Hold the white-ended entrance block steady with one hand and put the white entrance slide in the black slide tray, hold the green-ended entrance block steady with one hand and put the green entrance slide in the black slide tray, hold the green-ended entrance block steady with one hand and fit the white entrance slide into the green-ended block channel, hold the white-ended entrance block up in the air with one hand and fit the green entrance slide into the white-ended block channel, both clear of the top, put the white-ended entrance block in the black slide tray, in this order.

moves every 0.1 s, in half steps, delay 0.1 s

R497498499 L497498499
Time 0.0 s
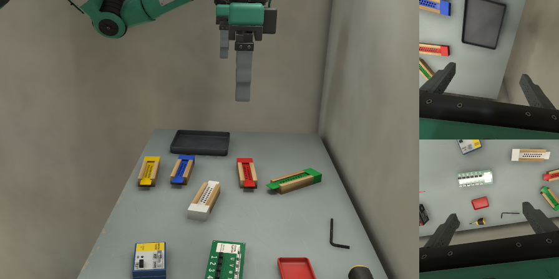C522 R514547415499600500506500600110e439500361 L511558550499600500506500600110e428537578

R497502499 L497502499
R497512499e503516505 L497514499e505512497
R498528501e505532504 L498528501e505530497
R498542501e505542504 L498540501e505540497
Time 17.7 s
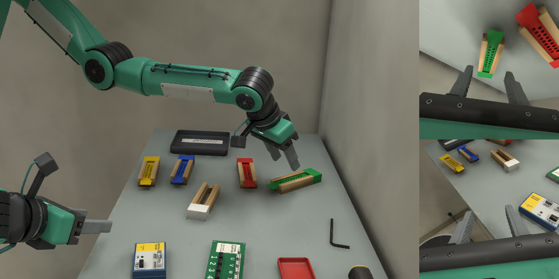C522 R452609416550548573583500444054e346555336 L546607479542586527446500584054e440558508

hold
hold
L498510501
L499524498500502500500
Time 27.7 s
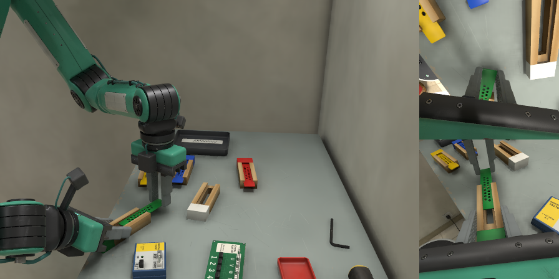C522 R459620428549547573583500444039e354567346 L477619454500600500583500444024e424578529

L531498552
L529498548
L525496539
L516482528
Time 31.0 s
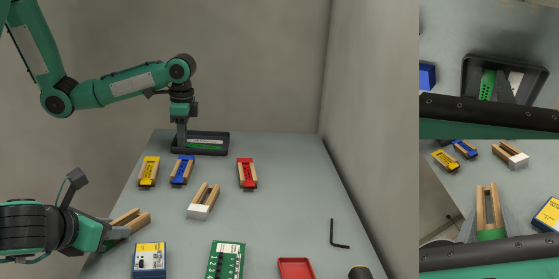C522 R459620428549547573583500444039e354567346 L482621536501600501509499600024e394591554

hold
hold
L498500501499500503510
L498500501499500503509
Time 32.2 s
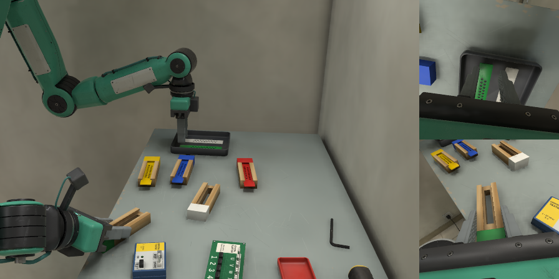C522 R459620428549547573583500444039e354567346 L483616539500600501509499600033e396591556

L501482542500502500500
L500492522
L499496507
hold
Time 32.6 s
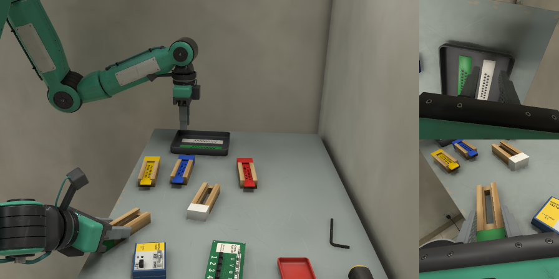C522 R459620428549547573583500444039e354567346 L483612549500600501509499600033e397589561

hold
L498512501
L498526501
L497540499497498499500
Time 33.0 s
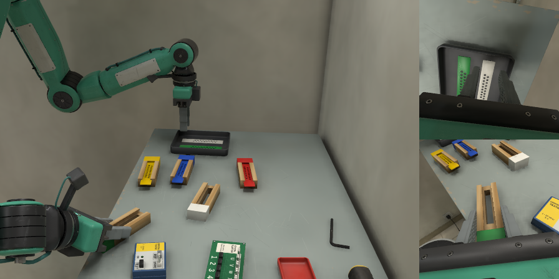C522 R459620428549547573583500444039e354567346 L483614549500600501509499600033e397589561

L497548499
L498538501
L498520501
hold
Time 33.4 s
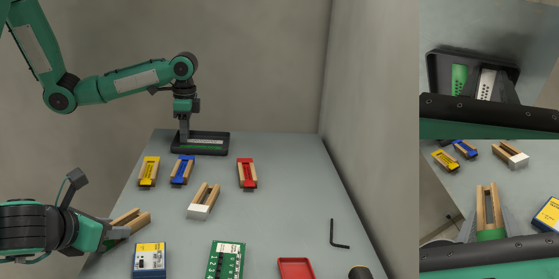C522 R459620428549547573583500444039e354567346 L483622549500600500508500600033e394590561

hold
L497500499500500500467
hold
L498502501
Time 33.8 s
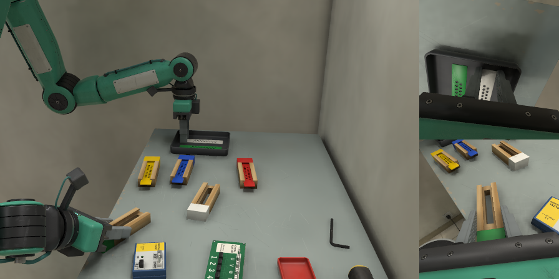C522 R459620428549547573583500444039e354567346 L483622549500600500508500600024e394590561

hold
L498500501
L498490501
L498476501
L498458496500504500500
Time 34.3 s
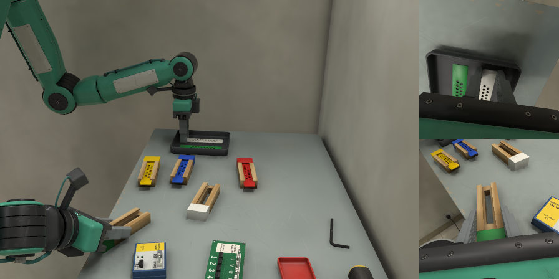C522 R459620428549547573583500444039e354567346 L483621549500600500509500600024e394590561

L500450487500510500500
L501458463500528500500
L501474436500546500500
L501488419500562500500
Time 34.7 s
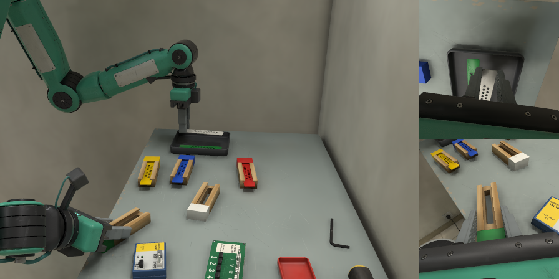C522 R459620428549547573583500444039e354567346 L483612543500600500524500597024e397589561

L503496404500570500500
L503498400500574500500
L503498400498574501500
L503498400498574501500e540488477
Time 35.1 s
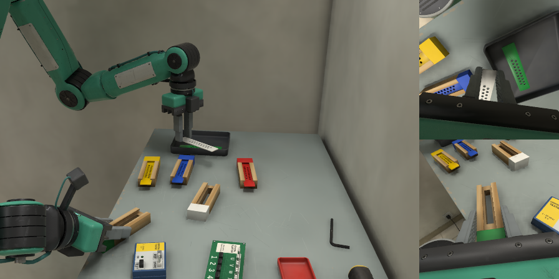C522 R459620428549547573583500444039e354567346 L484611521500600501571500571024e404587560

L503498400498574501500e542486472
L503498400497574499500
L503498400497574499500
L501498401500574500500
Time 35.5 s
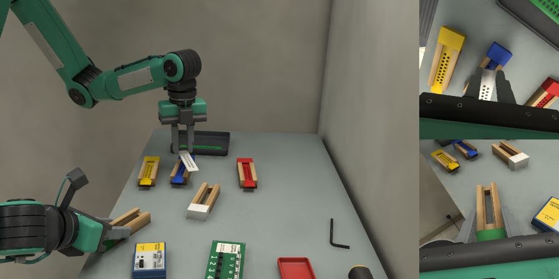C522 R459620428549547573583500444039e354567346 L485611499500600500598500521024e414584555

L501498401500574500500
L502500402497572499500
L503502409497568499500
L501508428498554501500
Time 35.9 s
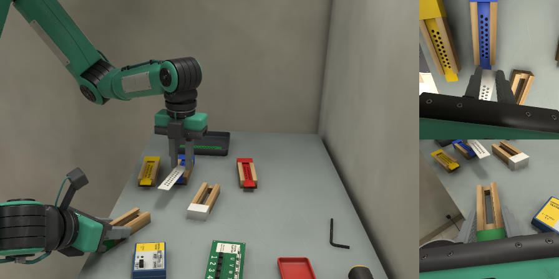C522 R459620428549547573583500444039e354567346 L486612477499600500594501465024e425578547

L499516449498536501500
L497526472497520499500
L497530490
L496524497
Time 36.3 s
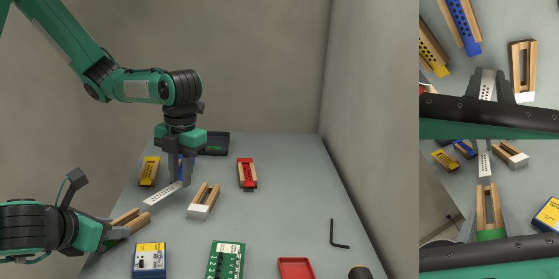C522 R459620428549547573583500444039e354567346 L486617467499600500583501444024e430575540

L497514499
hold
hold
hold
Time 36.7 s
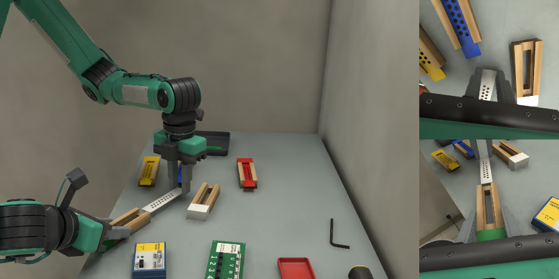C522 R459620428549547573583500444039e354567346 L485619467499600499583500444024e429576540

L496498500
L491498496
L492498493
L492498493
L494500496
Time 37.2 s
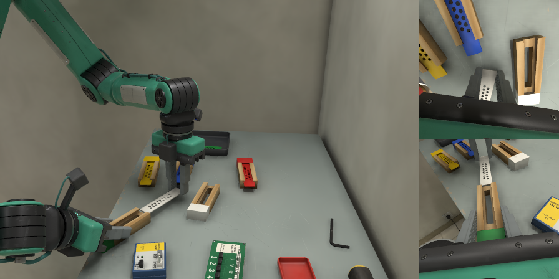C522 R459620428549547573583500444039e354567346 L484619466499600499583500444024e428576539

L496500497
L497498499
hold
hold
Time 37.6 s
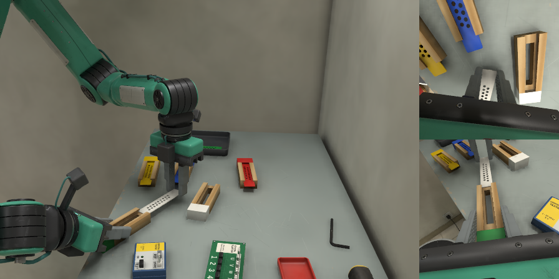C522 R459620428549547573583500444039e354567346 L484619464499600499583500444024e428576539

hold
L494498496
L490498489
L484498477502502499500
L477498469e491506473
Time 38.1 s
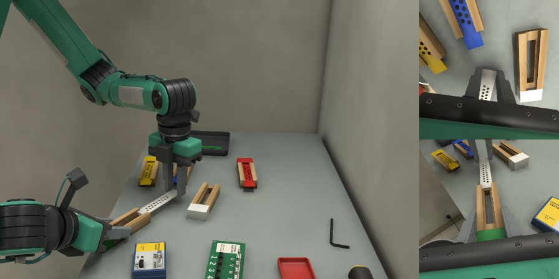C522 R459620428549547573583500444039e354567346 L483619463499600499583500444024e428576538

L472498463499500498500
L471498461
L470498459
L470500459
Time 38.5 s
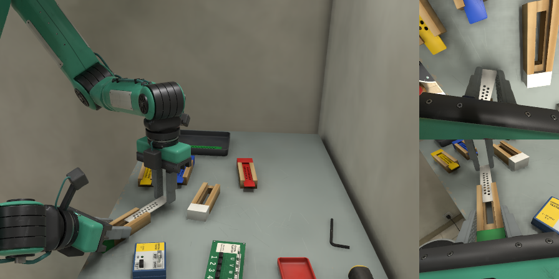C522 R459620428549547573583500444039e354567346 L477619455500600500582500443024e426578532

L473500465
L476498470
L482498478
L489498488
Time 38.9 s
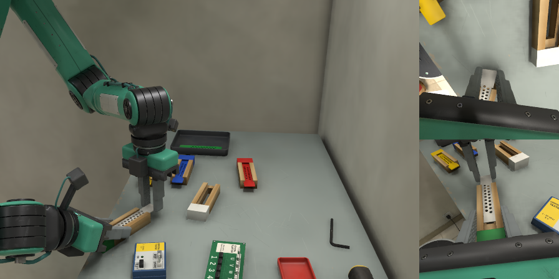C522 R459620428549547573583500444039e354567346 L472619447500600500582500443024e424578526

L493500495
hold
L497498499
hold
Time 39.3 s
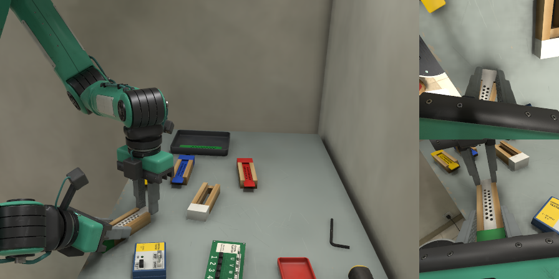C522 R459620428549547573583500444039e354567346 L470620445500600500583500443024e423578525

hold
L497498499500500500530
hold
hold
hold
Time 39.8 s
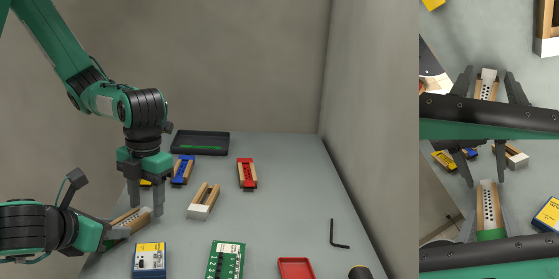C522 R459620428549547573583500444039e354567346 L470620444500600500582500443054e424578524

L497500499495500503500
L495502496488500508500
R498502501500500500515 L489504488477500516500
L483504480462500526500
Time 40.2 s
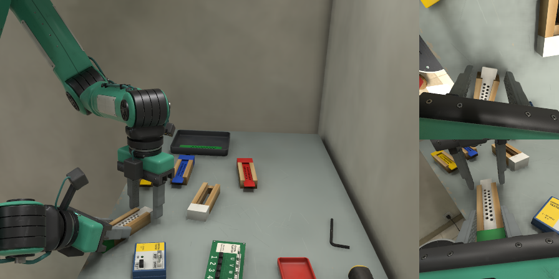C522 R459620428549547573583500444039e354567346 L469620443495600494582500443054e423578525

L478506475456500532500
L479504477456500532500
L484502481466500522500
L490500489485500510500
